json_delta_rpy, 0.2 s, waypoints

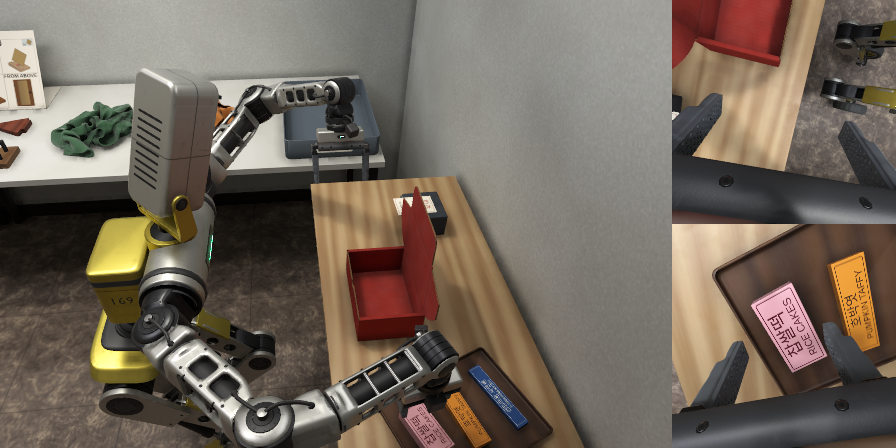R 523 -325 102, 6 9 -99, 98 17 8, 71. L 420 205 267, 0 -34 -94, -100 -1 0, 110. Base. Camera 297 -763 993, 8 74 -67, 99 -11 1

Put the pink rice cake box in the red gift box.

{"right": {"position": {"x": 12.5, "y": -10.5, "z": -18.9}, "rotation": {"roll": -4.0, "pitch": 2.9, "yaw": 11.4}}, "left": {"position": {"x": 0.1, "y": 0.0, "z": -0.1}}}
